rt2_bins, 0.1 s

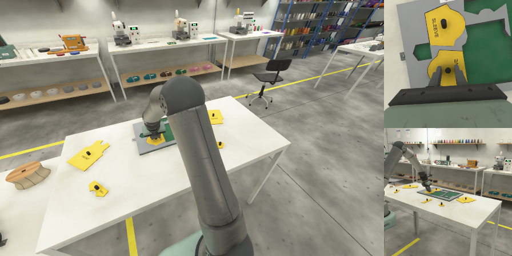R 642 57 30, 39 -3 -92, -8 -100 0, 31. Base. Camera 9 115 630, 68 -31 -66, -41 -91 0

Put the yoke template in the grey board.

0 128 128 133 128 128 128 165 128 128 128
